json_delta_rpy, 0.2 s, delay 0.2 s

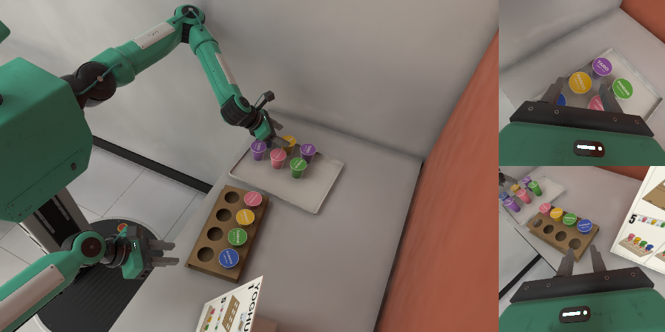R 516 40 155, 44 63 -64, 82 -58 0, 32. L 504 590 94, 50 54 -68, 74 -68 1, 71. Base. Camera 912 -195 982, -37 53 -77, 83 56 -1

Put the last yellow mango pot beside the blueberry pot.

{"left": {"position": {"x": 5.8, "y": 6.7, "z": -13.7}, "grip": 0.44}}
